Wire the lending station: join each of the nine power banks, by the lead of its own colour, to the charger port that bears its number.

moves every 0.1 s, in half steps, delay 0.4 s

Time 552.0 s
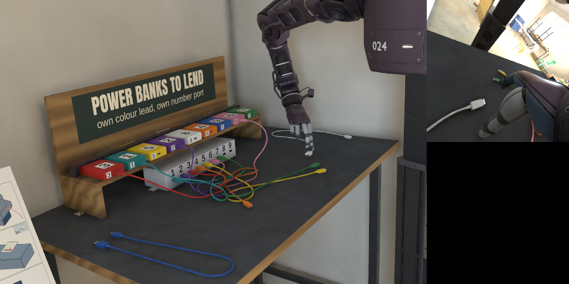C517 R565612591500600499517499401080t513489603i520590604m505590606r492534555l482533550e549517572

hold
hold
hold
R503496493
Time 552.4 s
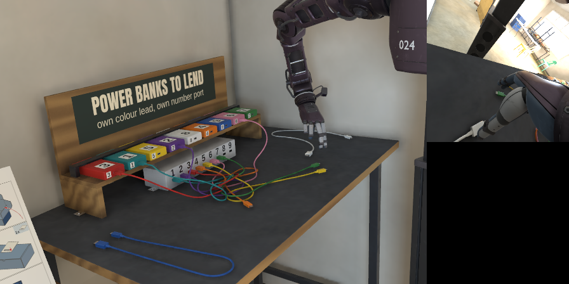C517 R570612588500600500517500401080t513489603i520590604m505590605r492534555l482533550e552517570

hold
hold
hold
Rt500501501i500499501m500499500
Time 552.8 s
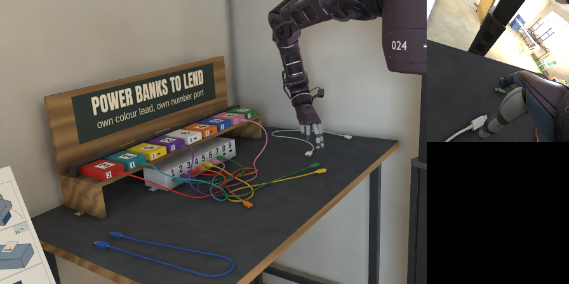C517 R570612588500600500517500401080t513489603i520590604m505590605r492534555l482533550e551517570

R502494498500494500500t500512501i500488501m500488500
R502492502500488500500
R503490506500478500500t500512501i500487500m500489500
R503486508500470500500i500489500m500489500
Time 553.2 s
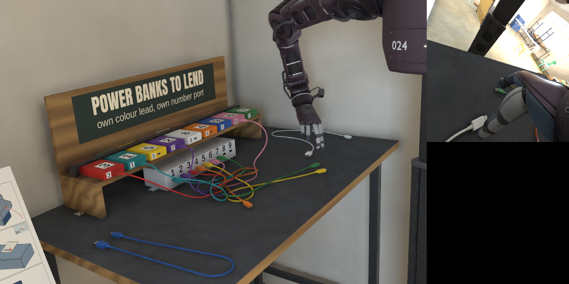C517 R570612588500600499517499401080t513489603i520589604m505590605r492534555l482533550e551517570

R505482509502464500500i500488500m500488500
R505482509502462500500t500503498i500488500m500488500
R505482509500462500500t500507499i500488500m500488500
R507482509500464500500t500510500i500495500m500489500
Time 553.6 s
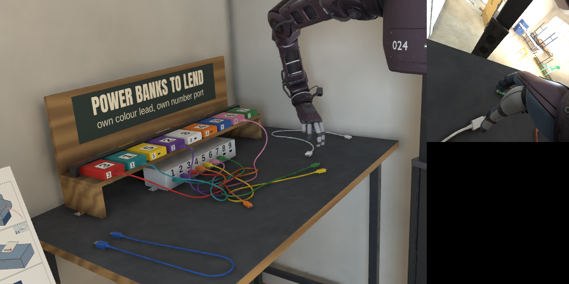C517 R570610589500600499528499404061t513502606i520575605m505577606r492534555l482533550e550516570

R508480511500462500500t500511500i500495500m500494500
R506480511500462500500t500511500i500497500m500496500
R506482511502462500500t500501500i500498500
R505482509502462500500t500504499i500495499m500496498r500500499l501500499
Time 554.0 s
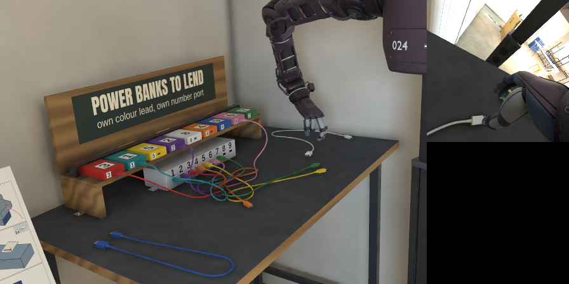C517 R571607592500600499553500415041t513508605i520561605m505562606r492534555l482533550e546512568

R507482509500462498500t500501500i500499500m500499500r499500500l501500500
R506480511500462498500t500508499i500497500m500497499r500500499l500500499
R506482511500464500500t500504500i500501500m500502500r500500501l500500501
R505482509500464500500t500504500i500499500m500499500r501500500l500500501
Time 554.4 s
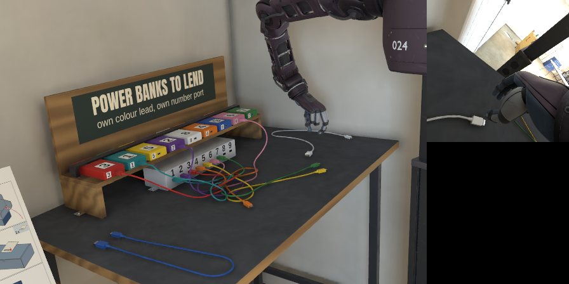C517 R573603595500600500575500434028t513517605i520558605m505557606r492534555l482533550e541509566

R507482509502462500500t500500501i500501500m500502500r500500501
R507482509502462500500i500501500
R505480509500462500500m500501500
R506482511500464500500l500500499
